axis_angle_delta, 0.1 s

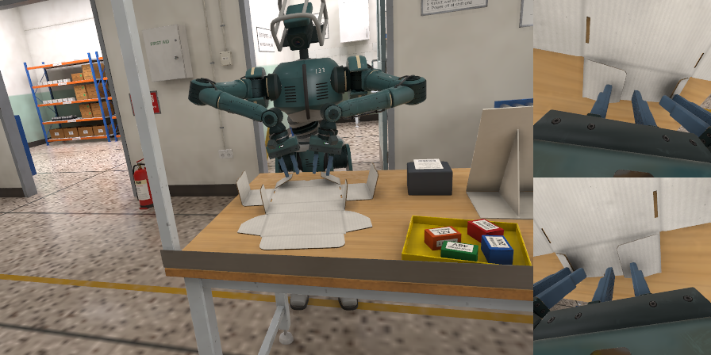R 404 -65 46, 0 23 -97, -1 -97 -23, 29. L 408 41 44, -1 -22 -98, -1 -98 22, 36. Base. Camera 1680 50 414, -95 -15 -28, -13 99 -11

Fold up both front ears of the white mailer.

right position: 0.2 -1.4 4.0; rotation: -0.47 0.16 -0.87 7.1; gripper: 4.0
left position: 1.3 -0.2 3.6; rotation: 0.96 -0.27 0.04 1.2; gripper: 3.2
base: 0.0 0.0 0.0
